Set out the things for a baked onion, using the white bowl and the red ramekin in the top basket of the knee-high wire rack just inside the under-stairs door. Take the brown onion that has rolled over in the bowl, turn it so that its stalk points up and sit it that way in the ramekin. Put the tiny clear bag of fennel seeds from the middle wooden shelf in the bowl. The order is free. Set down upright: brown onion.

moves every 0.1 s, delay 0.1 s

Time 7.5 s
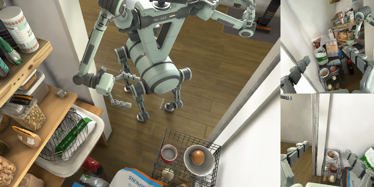C555 R492673372596507473473511404116e471600423 L585620435440507420421511560116e657690504

hold
R495502500501500505500
R487505500503499513500
R480507498507498521500
R476509496511498528500
R478510494515500531500
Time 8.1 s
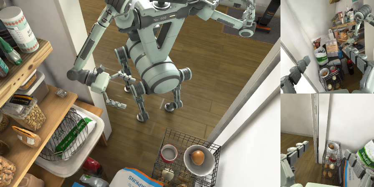C555 R485675372592531477472512405116e477599424 L585619435440507420421511560116e657690504

R483511492519501532494
R493513487522503530500
R504515481524506528485e546522493
R518519477524508523500e540528490
R531524473521509517481e533532486
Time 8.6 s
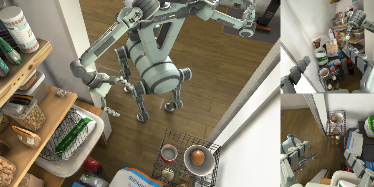C555 R481682365559580497456529415112e501605423 L585619436440507420421511560116e657690504

R539527472516508510500e524532486
R542527473510507504495e516527488
R544527475505506499500e511524489
R545527476502504497496e509522490
R545528477501503496500e507521491
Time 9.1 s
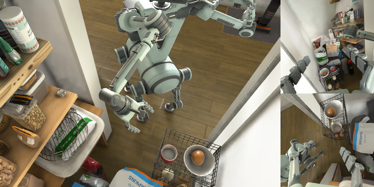C555 R503696350549586510442541429089e513621416 L585619436440507420421511560116e657690504

R545528477499502496497e507521492
R544529478497501495500e507521493
R545529480496499495500e506522493
R546529481495498495500e506523493
R546529482494497495500e505524493
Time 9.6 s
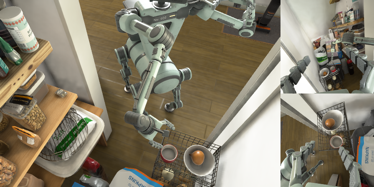C555 R528712339555583509445544429084e517634411 L585620436440507420421511560116e657690504

R545529483493496496500e508530493
R545530484493494496500e509536495
R540527487493493497500
R532522489493494497500
R522514492494496498500
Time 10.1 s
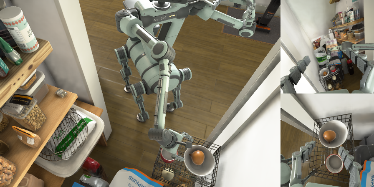C555 R551728331559581506456538419084e521651408 L585620435440507420421511560116e657690504

R513509495496497499500
R507505496497498499500
R504502497e502508500
R502501499e503507500
R502501500499499500500
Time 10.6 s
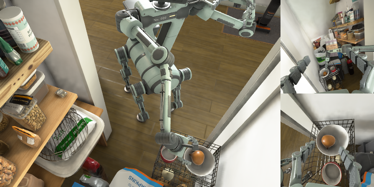C555 R557732329560580505460535415084e521658407 L585620436440507420421511560116e657690504

hold
hold
R501502500500500500497
R505509500501500500500
R510516500502500501494
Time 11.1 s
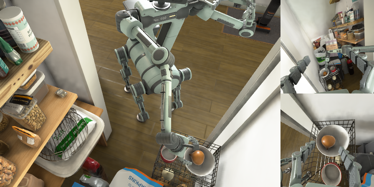C555 R558733329559580505461534415084e521659407 L585619436440507420421511560116e657690504

R511521500502500502500
R511521500501500502500
R511521501501501501500
R511521501501501501500
R508517501
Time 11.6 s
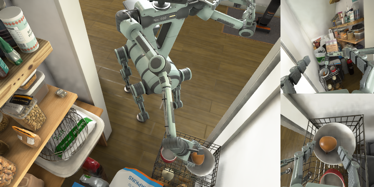C555 R564744329557582507459536416078e519668406 L585620436440507420421511560116e657690504

R505513500
R504508499
R502505500
hold
R500501500
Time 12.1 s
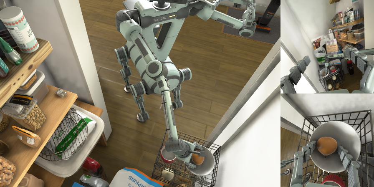C555 R567749329557582508459536416078e516675405 L585620435440507420421511560116e657690504

hold
hold
R500500500500500500488
hold
hold
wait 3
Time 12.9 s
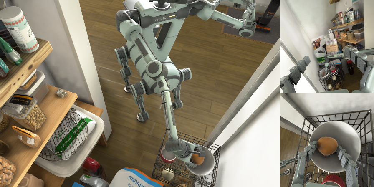C555 R567749329557582508459536416069e516675405 L585620435440507420421511560116e657690504

R500499500
R500491500500500500497
R499481500
R499470500
R498466500e508473503
R497466500
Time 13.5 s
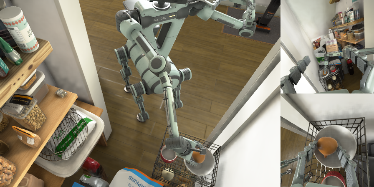C555 R566740329557582507459536416069e519669406 L585620435440507420421511560116e657690504

R496472500
R498484500
hold
hold
hold
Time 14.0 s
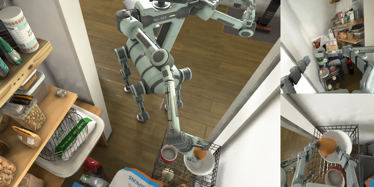C555 R565731329557582507459536416069e521661407 L585620435440507420421511560116e657690504

R492496497494493498500
R484493493488486496500
R478494491483481495500
R475498491479476494500
R475501491477473493500
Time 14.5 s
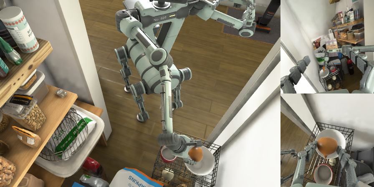C555 R558729326560580505482519404069e519659406 L585620435440507420421511560116e657690504

R475502491476472493500
R477502493475472494500
R479501495475472495500
R482501496475472496500
R484502498474472496500
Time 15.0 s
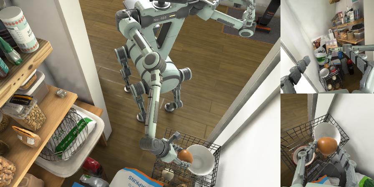C555 R545729322567574503533474409069e512661402 L585620435440507420421511560116e657690504

R486502500474472496500
R488501501474473497500
R490500503473473499500
R493500505473474499500
R495500507473474499500
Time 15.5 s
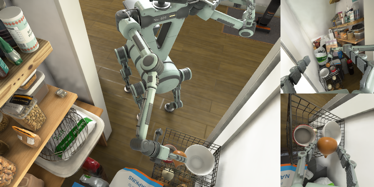C555 R538730323570572503567437460069e510662401 L585620435440507420421511560116e657690504

R496501508472474500500e512493505
R497501509472474500500
R497501510472475500500
R497501510471475500500
R498502510471475499500
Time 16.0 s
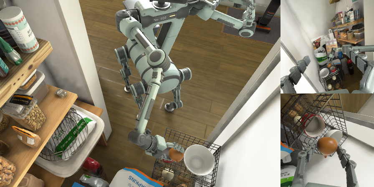C555 R536731328570571498568434530069e517660405 L585620435440507420421511560116e657690504

R496503510472475499500e509501505
R495505510472475499500e504496503
R495504510473476498500e502499501
R495504509475477498500e502505501
R495505507480481499500e500505500
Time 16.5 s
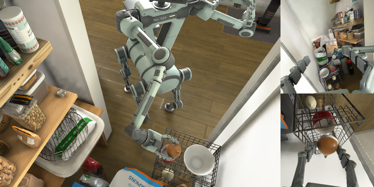C555 R534733333574567494539464585069e522659408 L585619435440507420421511560116e657690504

R496504505485486499500
R497502503490491499500
R498501502494495499500
hold
R499500500499499500500
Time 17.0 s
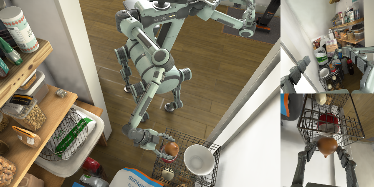C555 R532735335576564495521484596069e522661407 L585620435440507420421511560116e657690504

R499500500499499500500
R499500501499499500500
hold
hold
hold
R500509500
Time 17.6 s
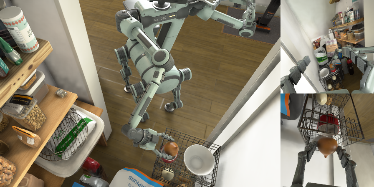C555 R532735335576564495519485597069e522662407 L585620435440507420421511560116e657690504

R499519500
R499520500500500499500
R499515500
R500510500
R500506500
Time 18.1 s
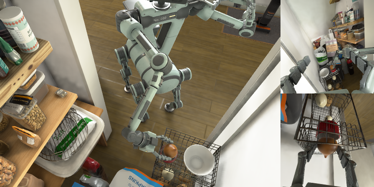C555 R532743335577564495519485597069e520667406 L585620435440507420421511560116e657690504

hold
hold
hold
R500500500500500500512
hold
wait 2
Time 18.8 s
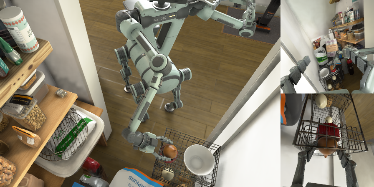C555 R532744335577564495519485597069e520668406 L585620435440507420421511560116e657690504

R500499500
hold
hold
hold
R499495500
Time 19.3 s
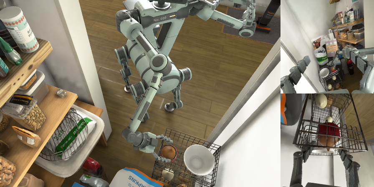C555 R532744335577564495519485597081e520668406 L585620435440507420421511560116e657690504

R497486500e500489499
R494475500e501482501
R490466500e501480501
R488465501e499480500
R488469501
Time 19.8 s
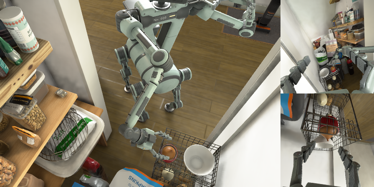C555 R528732335577564494519485597081e520661407 L585619435440507420421511560116e657690504

R491479501
R496490500
hold
hold
hold
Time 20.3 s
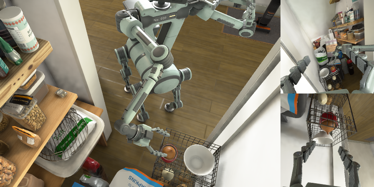C555 R525725335577564495519485597081e520656407 L585620435440507420421511560116e657690504

R489494496495501499500
R477487492491503499500
R465480489487504500500
R458477487484504501500e488485496
R453474486483504502500
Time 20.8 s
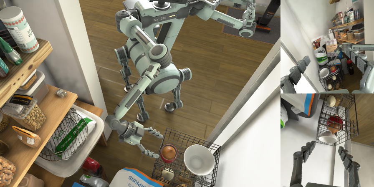C555 R514718332577562482523500597081e518654406 L585620435440507420421511560116e657690504

R451474487483503504500
R451474489484503507500
R450474490485503509500e486489496
R450474491485502512500e487489497
R450475494487502514493e490491498
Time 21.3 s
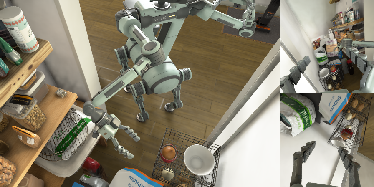C555 R486704325568561458526533591081e510647403 L585620435440507420421511560116e657690504

R449475496489502517500e493493499
R448474498491502520488e494494499
R449475502494502523500e499496501
R449475506497503526482
R450476511502505530500
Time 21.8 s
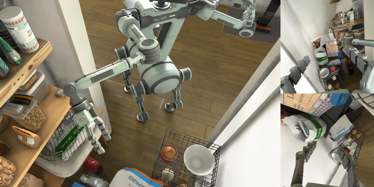C555 R458690325541573445512555583069e506643402 L585620435440507420421511560116e657690504

R452477515506507534494
R457478519510508535500e517514504
R462481522513510534495e518519504
R466484525515512532500e515526502
R469486529517514531495e512530501
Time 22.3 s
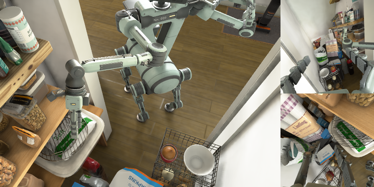C555 R434677335482589457492542591053e512649404 L585619436440507420421511560116e657690504

R473487533518516530500
R476488536518519528500
R480491541518522525500
R483493546517525522500
R488495547514526517500
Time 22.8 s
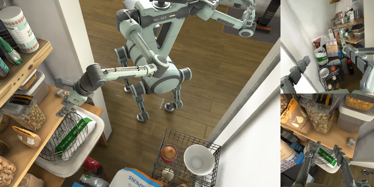C555 R420670355431573501512510599048e516667404 L585620435440507420421511560116e657690504

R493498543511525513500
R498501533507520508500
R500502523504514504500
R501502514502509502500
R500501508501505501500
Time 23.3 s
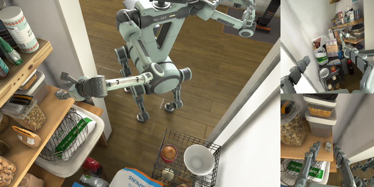C555 R417669373427557536545501589048e511679403 L585619435440507420421511560116e657690504

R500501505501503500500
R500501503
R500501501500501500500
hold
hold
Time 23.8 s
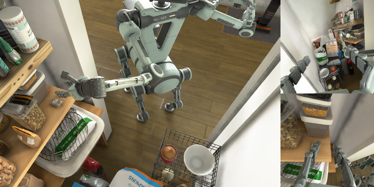C555 R417669375428557540549501587048e510680403 L585620435440507420421511560116e657690504

hold
R496502490501498501500
R492504481501496502500
R490507478501495503500
R491507480501495503500
R493507485501496502500
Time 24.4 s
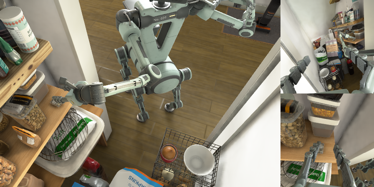C555 R415671368425554537545501589048e508681402 L585620435440507420421511560116e657690504

R495505490500497501500
R497503494
R499501497500499501500
hold
R500500500
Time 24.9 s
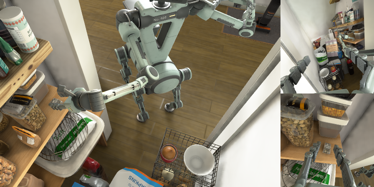C555 R412673363422552535541501591048e505682401 L585620435440507420421511560116e657690504

hold
hold
R495509504e503504502
R490517509500499500500
R490517509
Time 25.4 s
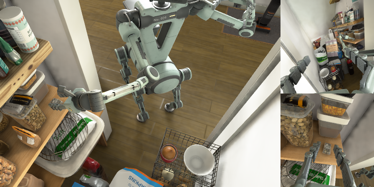C555 R411676364422552534540501591048e506683402 L585620436440507420421511560116e657690504

R492512506
R494508503
R496504502
R499502501
hold
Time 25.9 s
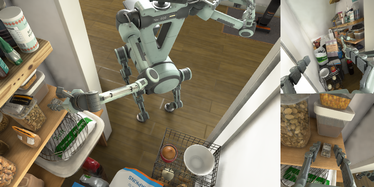C555 R407681367421552534540501592048e506687403 L585620435440507420421511560116e657690504

R500500500
hold
R500500500500500500471
hold
hold
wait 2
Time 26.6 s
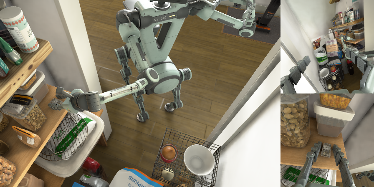C555 R407681367421552534540501592036e506688403 L585620435440507420421511560116e657690504

hold
hold
hold
hold
hold
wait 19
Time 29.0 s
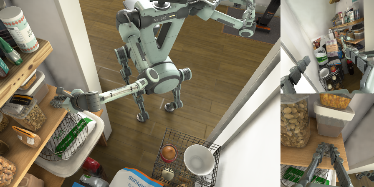C555 R407681367421552534540501592019e506688403 L585620435440507420421511560116e657690504

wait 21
R500498500
R503490499
R507481497
R512475495
R516474493
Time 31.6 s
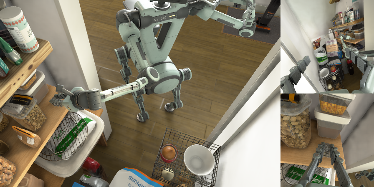C555 R409676366421552534540501592019e506685402 L585620435440507420421511560116e657690504

R519476492
R518479492
R510489495
R503496499
hold
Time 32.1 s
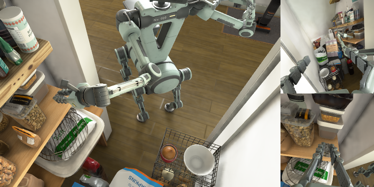C555 R417666362421552534540501592019e508678401 L585620435440507420421511560116e657690504

R500500500
hold
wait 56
R506501488496497503500
R513504475492494506500
R517512461487489510500
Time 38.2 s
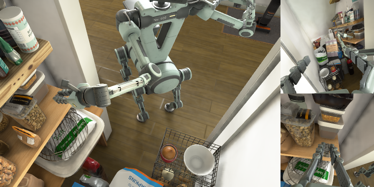C555 R418666360420551531538504592019e508678402 L585619436440507420421511560116e657690504

R516521452482485514500e518529515
R517527449480482515500
R519530449479479515500
R521531450479477516500
R524532452480475516500
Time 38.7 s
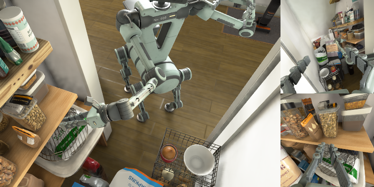C555 R427677336406534492506540592019e516695410 L585620435440507420421511560116e657690504

R528533456482473515500
R534533460484471514500
R540533465487469513500e489547537
R545533471490467512500
R550530479494467511500
